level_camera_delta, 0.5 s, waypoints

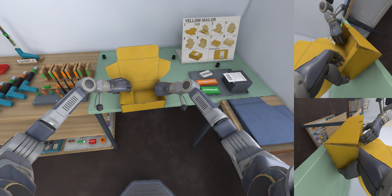R 77 617 546, -8 72 69, -99 3 -14, 3, tips 14 33 124, 19 52 125, 4 52 124, -13 52 122, -28 51 109. L -135 579 514, 7 84 53, -97 17 -14, 47, tips 15 -14 124, 21 -80 125, 4 -71 125, -12 -71 122, -27 -90 109. Base. Camera 1400, 0 78 62, 100 0 0

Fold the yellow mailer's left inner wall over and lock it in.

R500512499503498502497t504536483i501482491m501492496r501496498l502498499 L495518503491500514490t501492500i500504500m500501500r500501500l500499500 B500500500
